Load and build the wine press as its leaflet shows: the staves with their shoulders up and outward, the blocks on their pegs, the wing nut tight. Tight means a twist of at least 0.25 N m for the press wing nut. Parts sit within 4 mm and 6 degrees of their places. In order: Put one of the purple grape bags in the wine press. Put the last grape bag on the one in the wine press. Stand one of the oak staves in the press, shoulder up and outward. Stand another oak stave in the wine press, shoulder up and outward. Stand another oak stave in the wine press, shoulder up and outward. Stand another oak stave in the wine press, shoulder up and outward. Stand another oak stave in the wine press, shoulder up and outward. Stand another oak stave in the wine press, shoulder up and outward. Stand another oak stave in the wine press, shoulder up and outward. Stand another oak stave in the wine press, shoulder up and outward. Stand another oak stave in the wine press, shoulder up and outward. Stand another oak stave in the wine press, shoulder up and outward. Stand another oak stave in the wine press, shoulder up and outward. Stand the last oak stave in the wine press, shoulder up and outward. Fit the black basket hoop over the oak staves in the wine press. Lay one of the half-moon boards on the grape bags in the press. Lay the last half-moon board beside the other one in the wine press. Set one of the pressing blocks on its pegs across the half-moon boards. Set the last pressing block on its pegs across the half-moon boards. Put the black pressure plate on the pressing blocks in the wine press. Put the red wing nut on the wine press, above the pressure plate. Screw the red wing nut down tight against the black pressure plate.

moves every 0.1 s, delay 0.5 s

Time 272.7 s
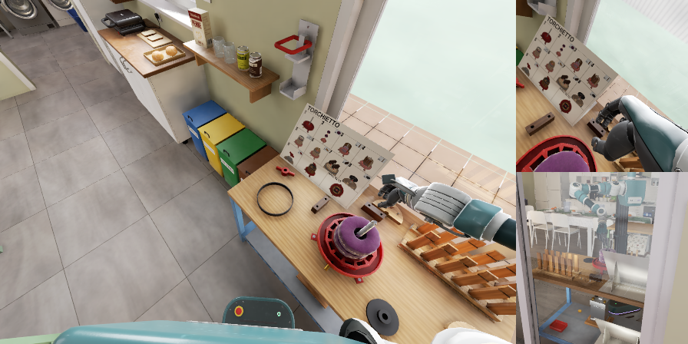C554 R599642322487599507555501584025t515526624i524567626m506567625r490540566l479539559e621554230

R547516479498508496500
R539516482498507497500
R523515488
R509514495499502499500
R500509499
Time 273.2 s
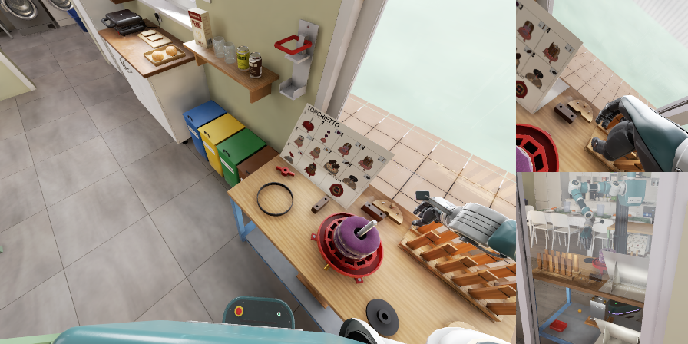C554 R628650310495600502568502574025t515526624i524567626m506567625r490540566l479539559e621550225

hold
hold
hold
hold
R499503499t500501501i500497500m500497500
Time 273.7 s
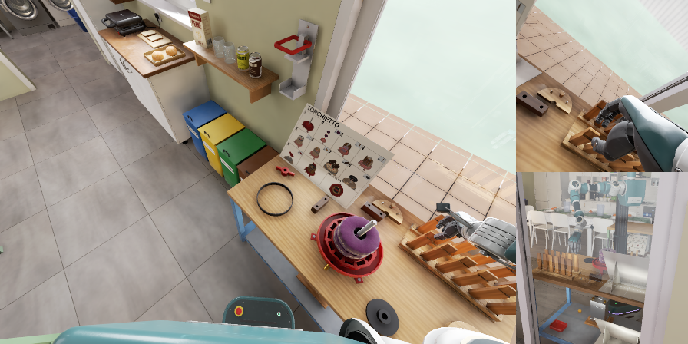C554 R644659302498600500575502566025t515526624i524567626m506567625r490540566l479539559e621552226

R499507499501501500500t500504501i500494500m500495500
R499514498501502500500t500504500m500495500
R499518499500502499500t500506500i500494500m500495500
R500516499t500506500i500494500m500495500
R499511499i500494500m500495500
Rt500505500i500494500m500494500
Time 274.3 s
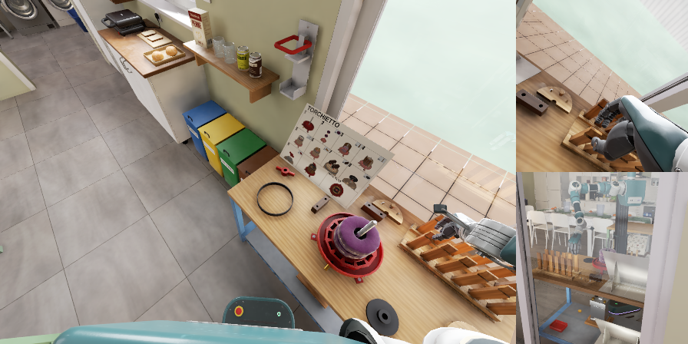C554 R645661302499600499575501566023t515527624i524565626m506565626r490540566l479539559e621553227

Ri500496500m500494500
Rt500502499m500499499
Rt500507497i499496498m500498498r500500499
Rt501512496i498495497m500497497r500500497l500500498
Rm500496498l501500497
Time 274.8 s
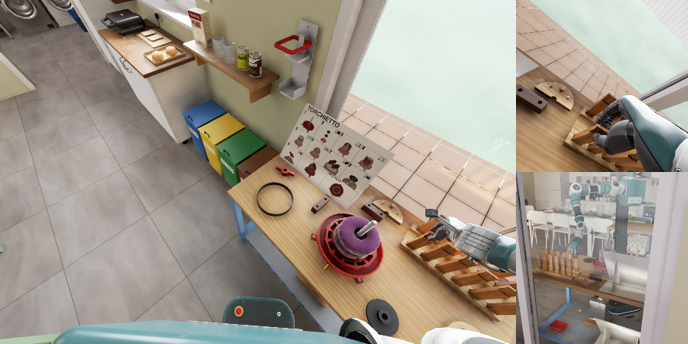C554 R645668302499600500576501564007t515534625i524556626m506557626r490540566l479539559e621557231

Ri499495498r500500497
Rr500500497l501501497
R499498499r500500497
R499496499
R499494499m499495498r500501497l500500498
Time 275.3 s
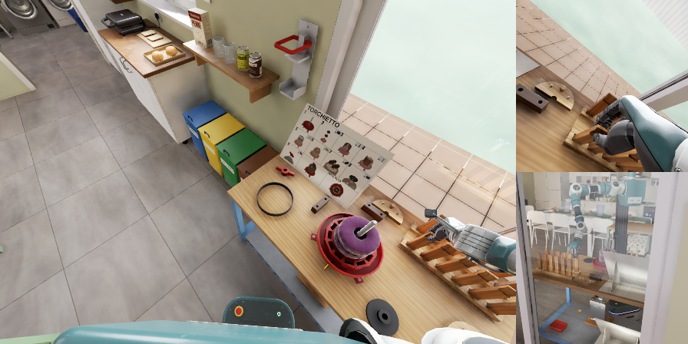C554 R645668302499600500576501564005t515535624i524554625m506556625r490540565l479539558e621557231

R499491499
R498488499
R497480500500501500500r500501498l500501498
R493474502501503500500
R479474513501511498500
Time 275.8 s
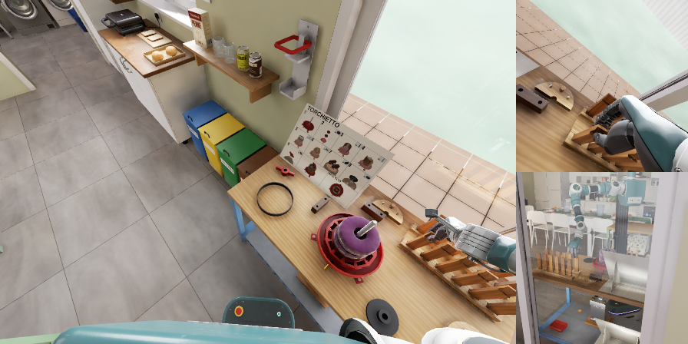C554 R645667302499600500576501564005t515535624i524555626m506556625r490540561l479540554e621557231

R464478523501520496500r500501498l500501499
R452482532500526496500
R450485534500528495500
R448487535499529495500
R449488534499529495500e484535560
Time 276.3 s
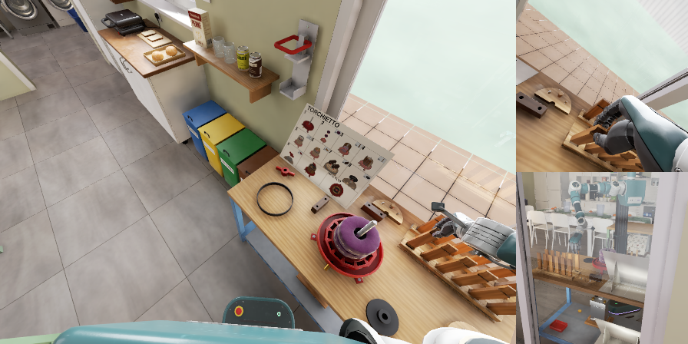C554 R643658303500600500579500562005t515535624i524555626m506556625r490541557l478541551e621553227

R448488534498529495500
R448488533497529495500
R445491531497529495500e462523569
R444494528496529496500e457510570
R442497522496529496500e453497568
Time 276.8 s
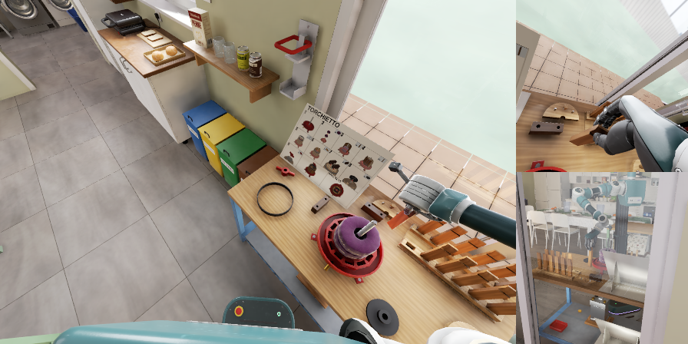C554 R620650319508600498598493519005t515535624i524555626m506556625r490542556l478542551e619564242

R440498513496529496500e451484563
R441498500495529496500e454477552
R445498488495529497500e460479540
R459502476496525498500e477487521
R475506470496520499500e492493507
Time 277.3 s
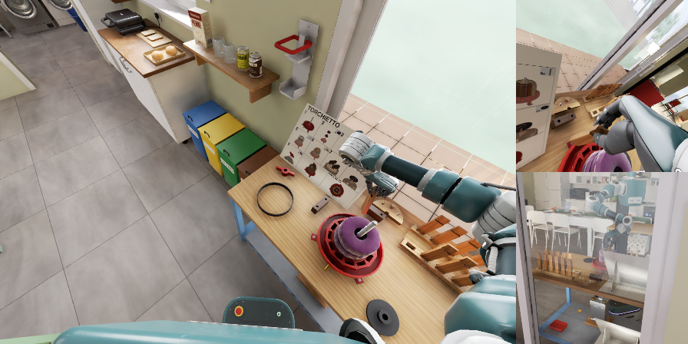C554 R594645335512598487594484470005t515535624i524555626m506556625r490542556l478542551e604576276

R491510475497512501500e500498500
R500511485499505501500e502500498
R502508493e500501500
hold
hold
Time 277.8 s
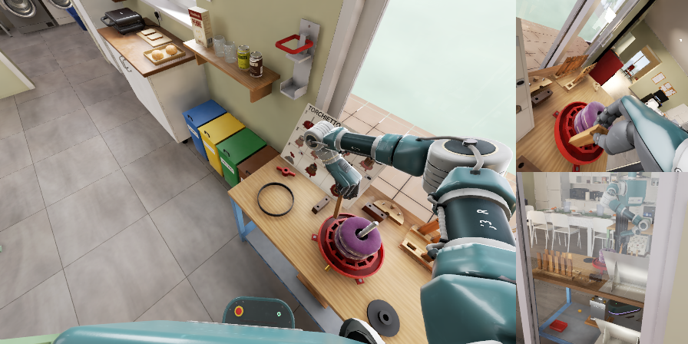C554 R569646330510596475568475432005t515535624i524555626m506556625r490542556l478542551e585568299

hold
hold
R500501497501502501500
R501501495501504501500
R502502494501504501500e503497499
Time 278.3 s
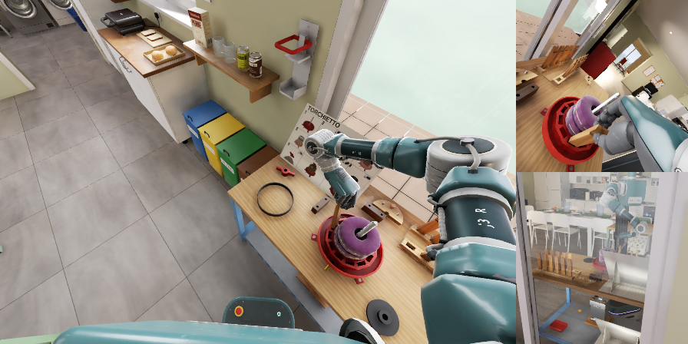C554 R568649325508596472563474427005t515535624i524555626m506556625r490542556l478542551e585567299

R501502496e500495501
R500502498500501500500e497496503
R498502499t502511497i498494498r499501500
hold
R499501499
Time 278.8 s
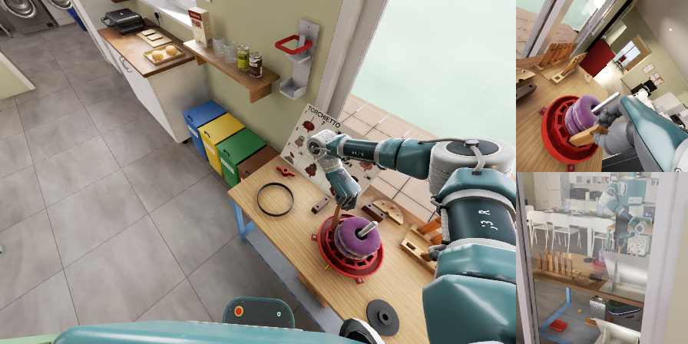C554 R568650324506596473561475425005t515535624i524555626m506556625r490542556l478542551e586567298

R499502499
R499502499
R499502499
hold
R499499499
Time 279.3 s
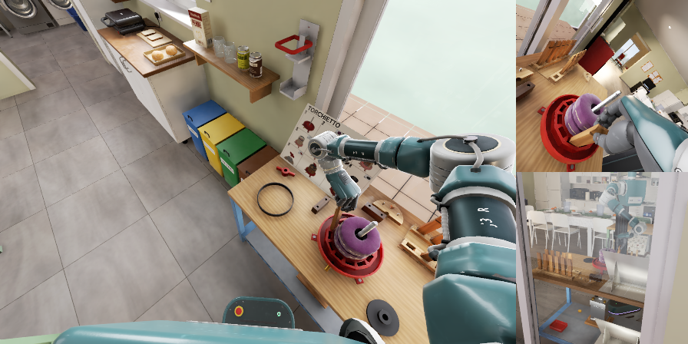C554 R568651324505596473560475424004t515536624i524555626m506556625r490543556l478542551e585566299

hold
hold
R499499498
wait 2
R499499501
R499498502
R499498504
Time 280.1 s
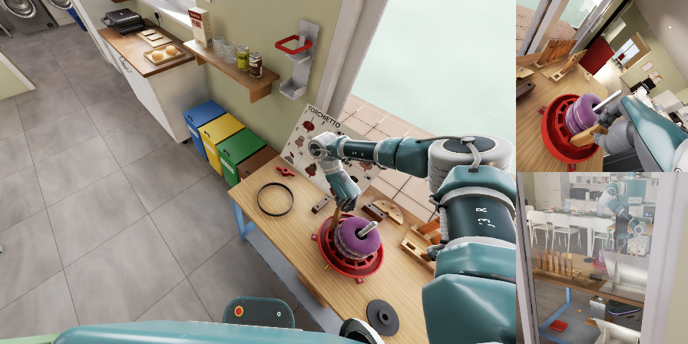C554 R568652324505596473560475424004t515536624i524555626m506556625r489543556l478542551e585566299

R500499505
R500499503501500500500
R501500499502500500500
R502500494505499501500
R502500488508499502500
R502500485510499502500
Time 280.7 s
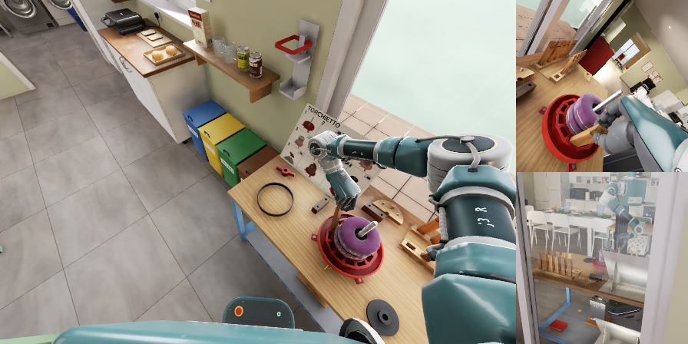C554 R568652325505596473560475424004t515536624i524555626m506556625r489543556l478542551e585566300

R502501484510500502500
R501503484509500503500
R501503485509500503500
R500503488507500502500
R499503490505500501500
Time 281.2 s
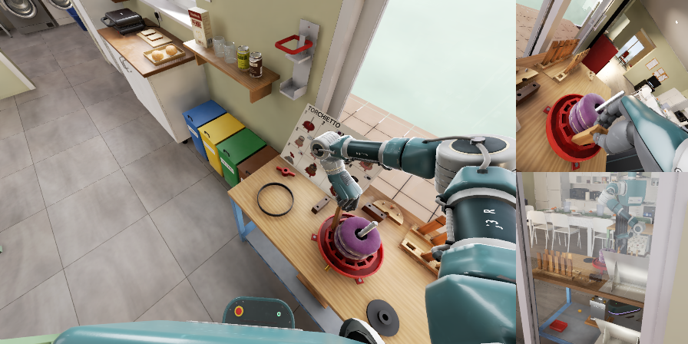C554 R570652324504598479561481423005t515535625i524555626m506555625r489543556l478542551e588565297

hold
R499500497
hold
hold
hold
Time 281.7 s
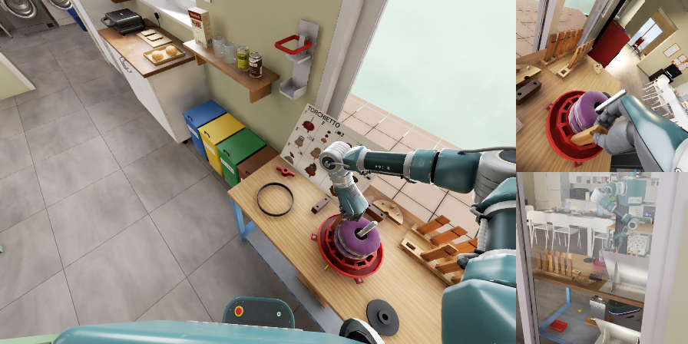C554 R571654318500600495562496421004t515535625i524555626m506556625r489543556l478542551e598562289

R500503499500499501500
R501506499500499502500
R501506499
R500503499
hold
hold
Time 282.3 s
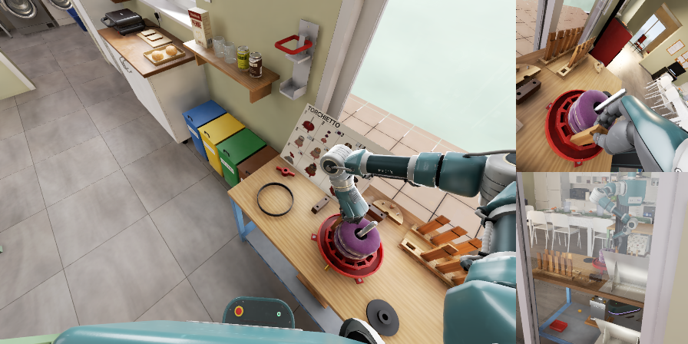C554 R571654316499600497562498421005t515535625i524555626m506556625r489543556l478542551e599562288

R498499499
hold
Rt501508498i499495499m500496498
R499500499t500503499i500498499m500499499
Rt500499500i500501500m500501500
Rt500499500i500502500m500501500
R499498499t500498500i500502500m500502500
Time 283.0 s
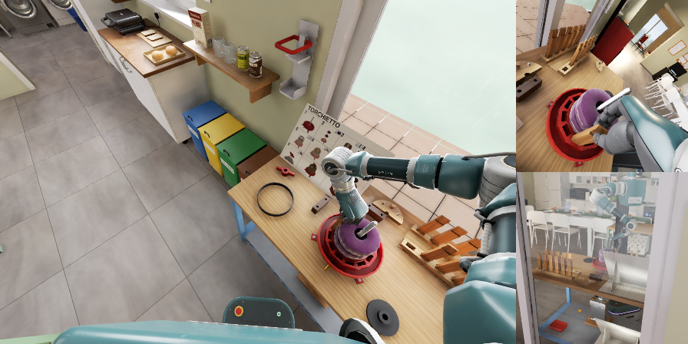C554 R571657316498600497563499422005t515535625i524555626m506556625r489543556l478542551e599563287

R499492499t500498500i500502500m500503500
R499484500t500495500i500507500m500506500r500499501l500499501
R499472505500497500500t500493500i500510500m500509500r500500503
R501465513500493500500t500495500m500507500r500499504l500499504
R509474529501484500500r500498507
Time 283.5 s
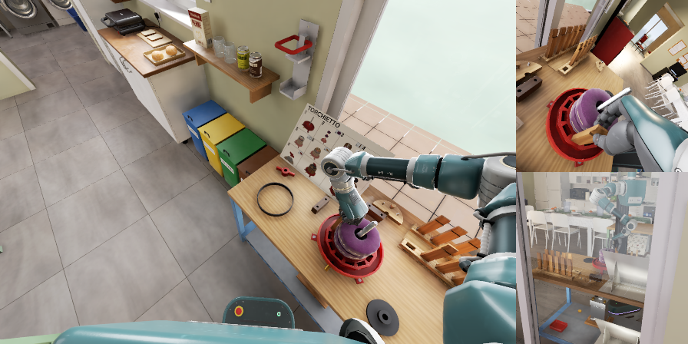C554 R571657316498600497563499422008t515533625i524556626m506557626r489543556l478542551e599563287

R521490539501475499500l501499506
R539499529500471499500r500499504e505491495
R554500509501471499500l501499504e521488476
R561501488501472500500r500500502e532487460
R559504475501472500500
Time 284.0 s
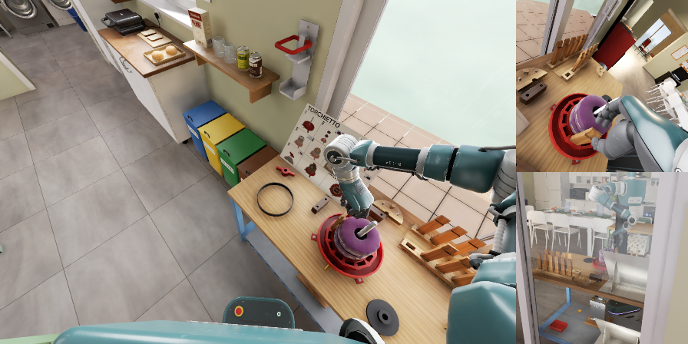C554 R572645321497600497568500427025t515527625i524566626m506566625r490542559l478540553e601558287

R556507469501472500500e534503438
R553508467501472499500e531507431
R552510466502473499500e525508426
R552510465502473500500
R553510464501473500500
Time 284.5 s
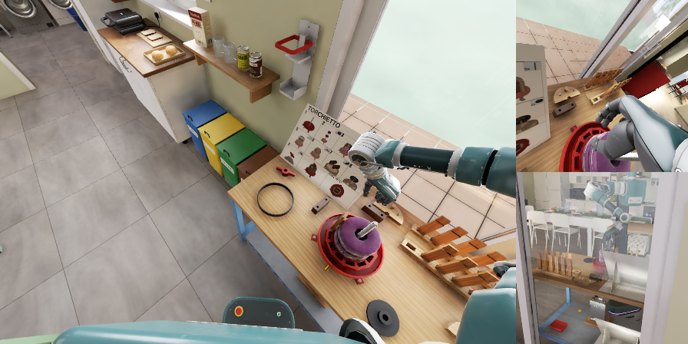C554 R596644327499600497595500468026t515526625i524567626m506567625r490540566l479539559e606552279

R552510465501472500500
R552511465501472500500
R552510465501473500500
R548510468502476500500
R540511473502480500500
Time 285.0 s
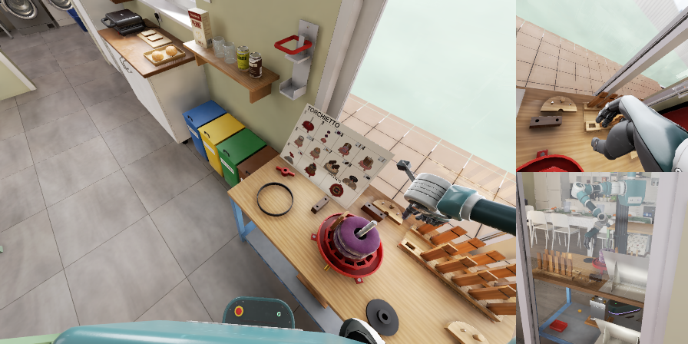C554 R624650311499600498599501517026t515526625i524567626m506567625r490540566l479539559e620555245

R524514482501487500500
R510514492
R501508499
hold
hold
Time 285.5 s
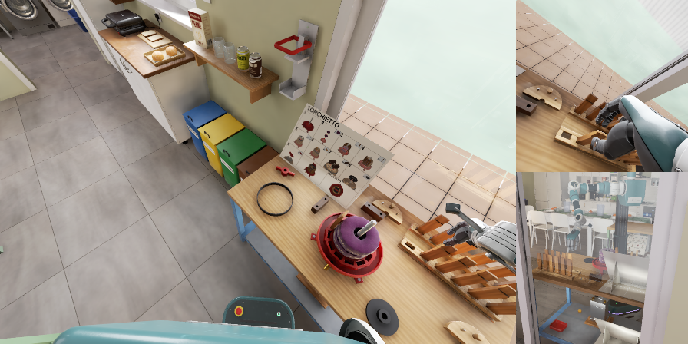C553 R649655295499600499581501559026t515526625i524567626m506567625r490540566l479539559e620553219

R499500499
hold
hold
R499502500t500504500i500495500m500497500
R499506500t500507500i500493500m500495500
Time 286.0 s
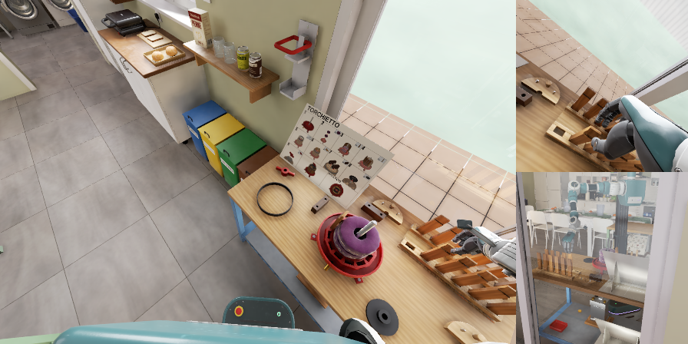C554 R654660292499600500576501565026t515526625i524567626m506567625r490540566l479539560e620553218

R499513500500500499500i500493500m500495500
R499517500t500506500i500493500m500495500
R499515501t500506500i500493500m500495500
R499510500t500506500i500492500m500495500
R498505499t500502500i499497499m500494500
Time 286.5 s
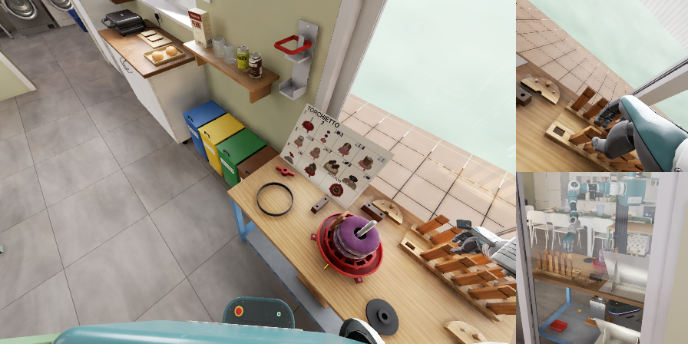C554 R654661292499600500576501565022t515528625i524565626m506565626r490540566l479539560e620553219

Rt500504499i499495498m500499499
Rt501509497i498494497m500498498r500500499l500500499
Rt502515495i499495498m500498498r500500497l501500497
Ri499496498m500497499
Rt502513496i499496498r500500497l501501497
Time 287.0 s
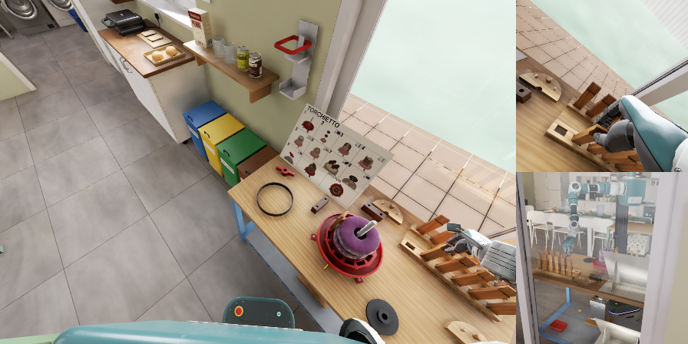C554 R654668292500600500576500565006t515535625i525556627m506558626r490540566l479539560e621554226

Ri499496498r500500497l501501497
R499498500
R499497500i499496498r500500497l500500498
R499495499
R499493499i499496498r500501497l500500498
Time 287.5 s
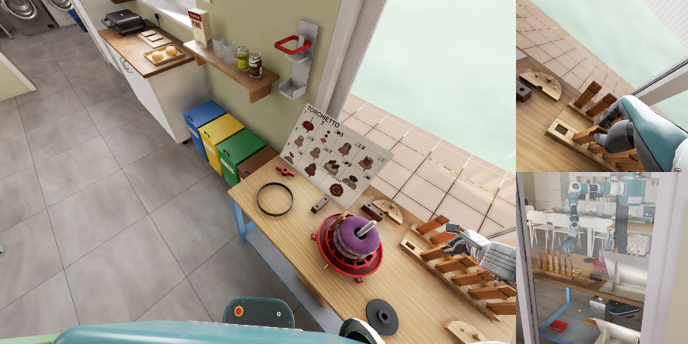C554 R654668292500600500576500565004t514535625i524553626m506556625r490540563l479539557e621554226

R499489499
R498485499500501500500e500494493
R495476502500504500500i499496498r500501498l500501499
R488470507500508499500
R473474519500521497500
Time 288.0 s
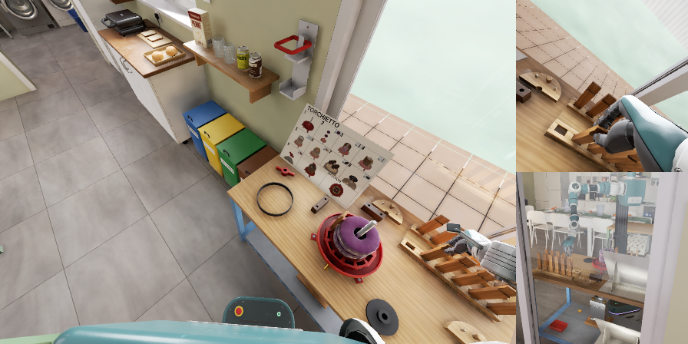C554 R654667292500600500576500565004t514535625i524553626m506556625r490540559l479540553e621554225

R457483531500534495500i499497498m500496498r500502499l500501499
R449487540500541494500e501514560
R448489541499543494500e496518572
R447489540498543494500e488521580
R447489539497543495500e478517587
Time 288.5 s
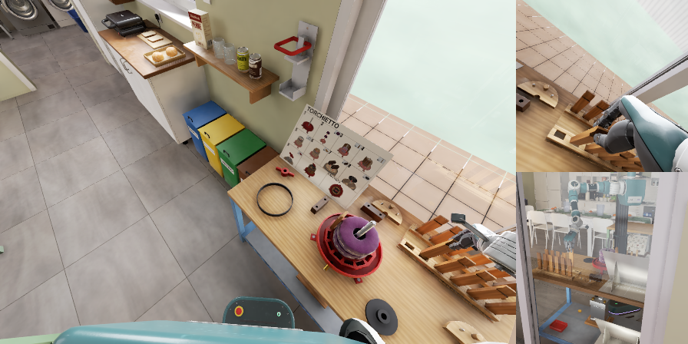C553 R651658294501600500581500558004t513535625i524552626m506556625r490542556l478541551e620553220

R447489538496543495500e468515587
R448488539495543495500t504513496i500498498
R446490538494543496500
R445492534494543497500e445511569
R444495526494543498500e442504562
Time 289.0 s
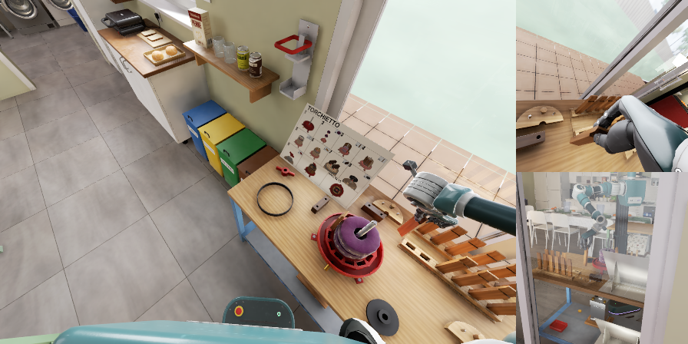C554 R627650313509599495599490489004t513535625i523552626m506556625r490543556l478542551e619558247

R445496519495541499500e445502550
R450501502495537500500e463505528
R460504487496531500500e486509508
R478509482498519500500e500509498
R493511485
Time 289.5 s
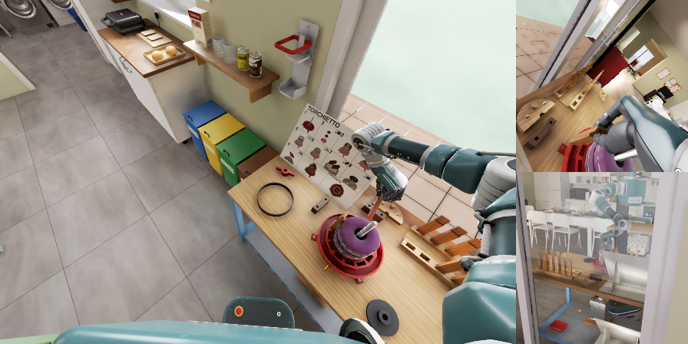C554 R600646331506597479563480425004t514535625i524552626m506556625r490543556l478542551e599566286

R499508492
Rt505513496
hold
hold
R500499497500505500500
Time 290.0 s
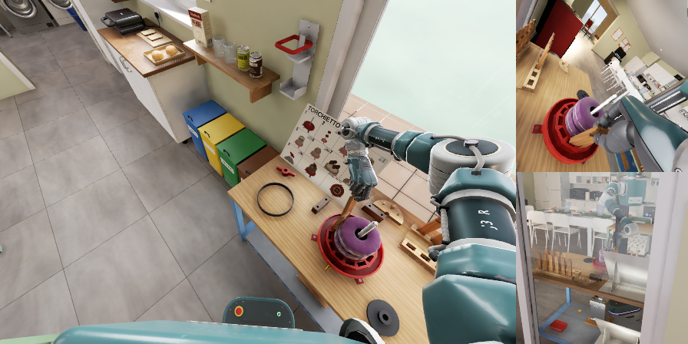C554 R581647330494596472518473405004t514535625i524552626m506556625r490543556l478542551e586567298

R500499496501510499500
R500500496502513498500
R499500497502512498500
R499499498501508499500
hold
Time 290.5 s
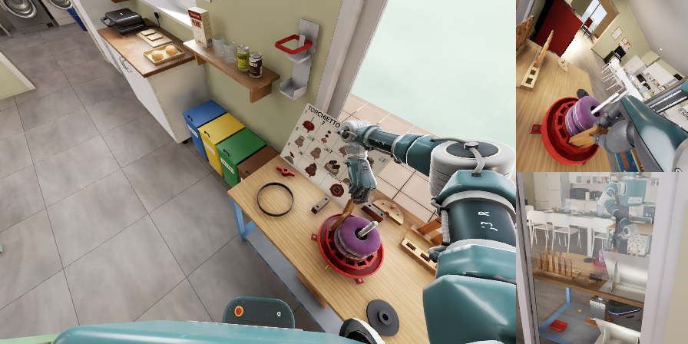C554 R580649329494596472518473405004t514535625i524552626m506556625r490543556l478542551e586568298

hold
hold
R498500498
R499502496500498500500
R499503496
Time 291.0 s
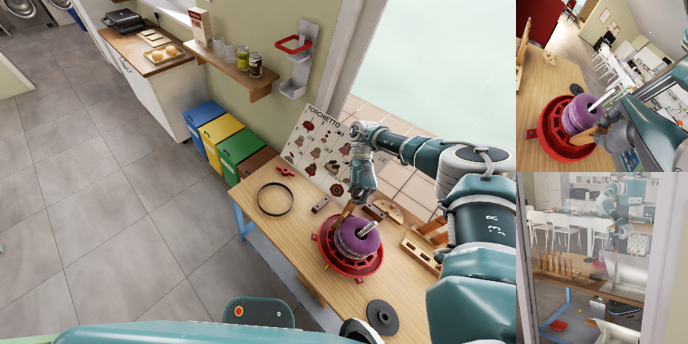C554 R581649329491596475500475403004t514535625i524552626m506556625r490543556l478542551e589568296

R499502497
R499502499
R499502499
hold
R499501498
R499501498
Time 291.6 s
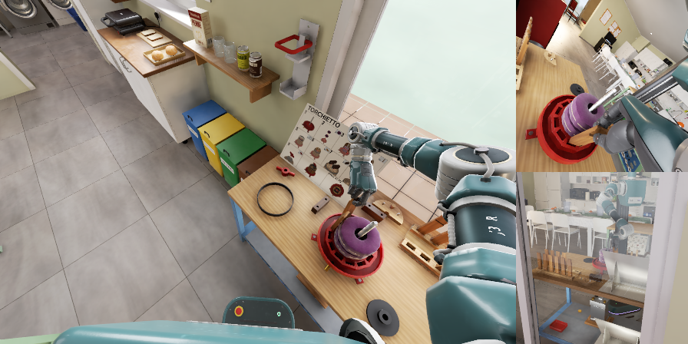C554 R581650328491596475502475403004t514535625i524552626m506556625r490543556l478542551e589569295

R499502499
R499502499
hold
R499499498
hold
